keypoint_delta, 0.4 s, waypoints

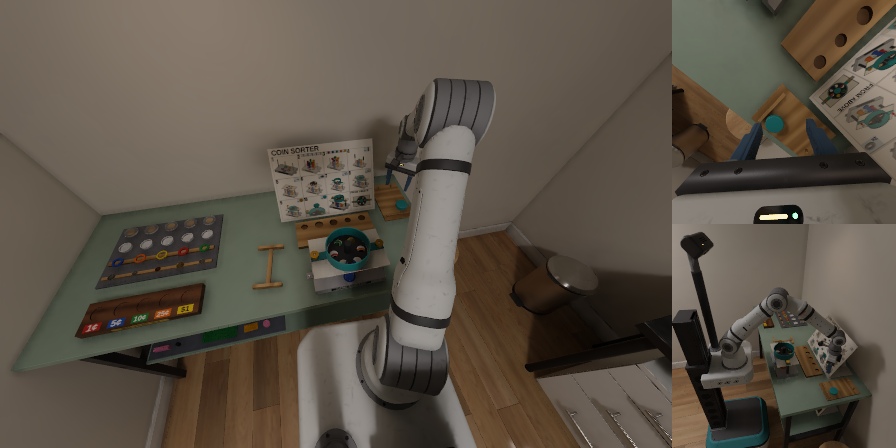R 236 571 667, 0 100 -1, -87 0 49, 62. Base. Camera 748, 0 77 64, 100 0 0

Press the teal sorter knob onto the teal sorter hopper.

R554552537506500515494499488 B500500500
